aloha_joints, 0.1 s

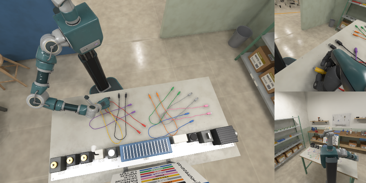R joints 30 49 -70 98 95 -59 -52, 302 -92 4, -40 2 -92, 4 100 0, 13, tips 17 27 107, 17 67 108, 6 44 74, -10 40 66, -22 39 60. Torso joints 807. Base. Camera 771 -93 1142, -31 23 -92, 57 82 1
[0.524, 0.860, -1.214, 1.703, 1.660, -1.024, -0.908, 0.14, 0.017, 0.027, 0.107, 0.017, 0.067, 0.108, 0.006, 0.044, 0.074, -0.010, 0.040, 0.066, -0.022, 0.039, 0.060, 0.807, 0.000, 0.000, 0.000]

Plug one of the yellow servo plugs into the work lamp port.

[0.519, 0.854, -1.215, 1.691, 1.659, -1.020, -0.918, 0.14, 0.017, 0.028, 0.107, 0.017, 0.066, 0.108, 0.006, 0.044, 0.075, -0.010, 0.041, 0.066, -0.021, 0.039, 0.060, 0.807, 0.000, 0.000, 0.000]
